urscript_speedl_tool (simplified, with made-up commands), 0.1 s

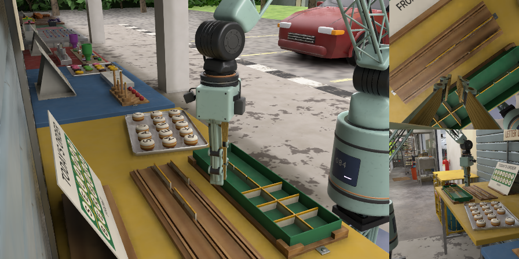R 57 448 842, 1 100 0, 33 0 94, 20. Camera 532, 0 36 93, 100 1 0

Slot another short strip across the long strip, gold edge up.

speedl(in_tool([0.073, -0.054, 0.003, 0.02, -0.05, 0.75]), a=5)
rq_move(226)
